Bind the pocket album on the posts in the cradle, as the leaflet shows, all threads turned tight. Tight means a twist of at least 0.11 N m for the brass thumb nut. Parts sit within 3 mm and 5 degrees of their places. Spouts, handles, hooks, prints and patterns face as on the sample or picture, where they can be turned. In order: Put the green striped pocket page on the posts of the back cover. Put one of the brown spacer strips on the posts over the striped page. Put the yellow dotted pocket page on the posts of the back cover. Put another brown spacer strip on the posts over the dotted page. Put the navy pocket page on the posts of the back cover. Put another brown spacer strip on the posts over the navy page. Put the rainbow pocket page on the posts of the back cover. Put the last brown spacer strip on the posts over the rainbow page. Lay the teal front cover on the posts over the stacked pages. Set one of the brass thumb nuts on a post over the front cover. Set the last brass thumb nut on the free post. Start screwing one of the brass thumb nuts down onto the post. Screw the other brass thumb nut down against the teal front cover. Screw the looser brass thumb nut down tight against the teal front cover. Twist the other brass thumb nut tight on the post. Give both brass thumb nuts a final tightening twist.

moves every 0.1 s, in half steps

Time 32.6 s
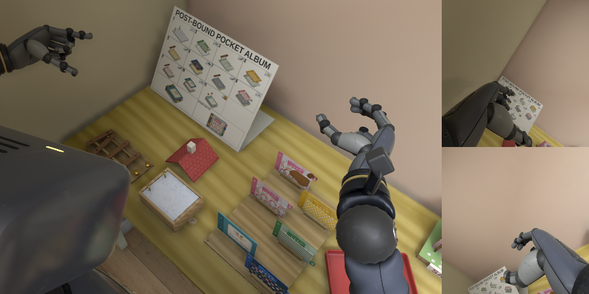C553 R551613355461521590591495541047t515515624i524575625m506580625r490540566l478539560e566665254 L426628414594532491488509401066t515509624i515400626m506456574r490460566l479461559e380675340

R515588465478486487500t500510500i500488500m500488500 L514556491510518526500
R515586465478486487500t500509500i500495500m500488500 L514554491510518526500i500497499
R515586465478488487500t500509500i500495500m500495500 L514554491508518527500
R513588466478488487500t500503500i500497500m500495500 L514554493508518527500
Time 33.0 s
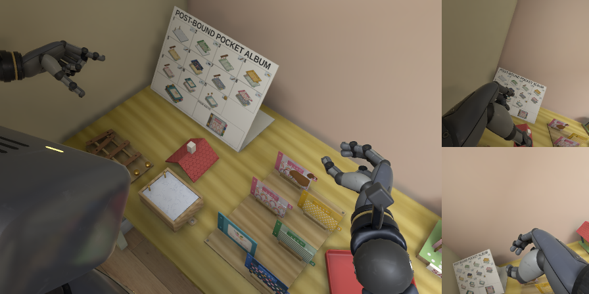C553 R554633347455539581586493551026t515526624i524566626m506568625r490540566l478539560e567660231 L428641411584551482472511405065t515509624i515401626m506456574r490460566l479461559e376674338

R514588467478488487500t500504500m500497500 L514554493510518526500
R516588467478488487500t500503499i500498499m500497499e505452430 L516554490510518526500
R515588465477488489500t501514496i499493498m500493497r500501498l501500498 L516554490510518526500
R513588466477486489500t500503499i500498499m500498499r500501500l501500500 L516554490510518526500
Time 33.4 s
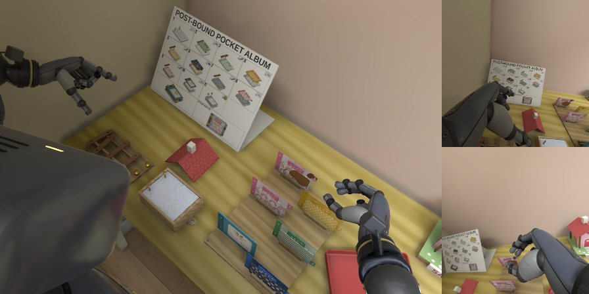C553 R556653339452556568580495560013t515534623i523561624m506562624r490540565l479539559e567651215 L431654409569568475457511410065t515509624i515401626m506456574r490460566l479461559e373673338

R514588467478486487500t501509498i499495499m500495499r500501498l500500498 L516554492510518526500e496496501
R513588466478488487500t499494502i501504501m500503502r500500501l500500501 L516554492509518524500
R513588466478488487500t500501500i500500501m500499500r500499500l500501500 L516556490509518524500
R512586468479488489500t499494502i501504501m500503501r500499501l500500501 L515556488510518526500
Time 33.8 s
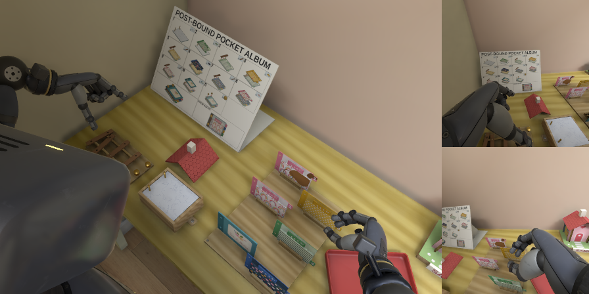C553 R559673331453570553573498568014t515533623i523562625m506562625r490540565l479539559e569642208 L434666407551581472444507418065t515509624i515401626m506456574r490460566l479461559e372672338

R511572473481490490500r500500501 L517554489510518526500
R510554480487492492500 L517552489510518526500
R505528490 L514544493508514523500
R501508496497498499500 L509534495505510515500
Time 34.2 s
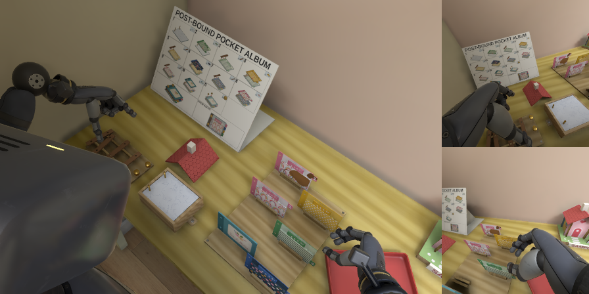C553 R561683327453576545570500572019t515530624i524564625m506564625r490540566l478539559e570638207 L437677405532590472433501425065t515509624i515401626m506456574r490460566l479461559e371670339

L503518497503506508500
hold
hold
hold
R497500503494500494500 L502514499
